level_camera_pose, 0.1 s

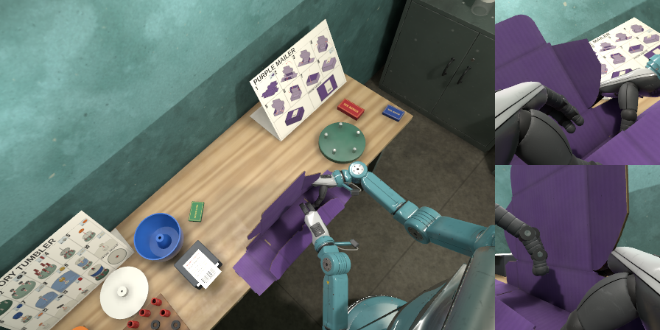R 69 1233 469, -61 55 -57, -79 -47 39, 71, tips 16 7 123, 21 92 126, 4 93 126. L 90 1200 405, -9 80 60, 47 56 -68, 53, tips 16 -12 125, 21 -79 126, 4 -79 125. Base. Camera 2067, -10 89 45, 99 11 0
R517808367439555443421453539071t500500500i500500500m500500500 L523800351491580560547556432053t500500500i500500500m500500500 B500500500

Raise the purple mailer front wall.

R517811367440556443420454539087t495483497i500499500m500499500 L524800349490580560547557432043t499490499
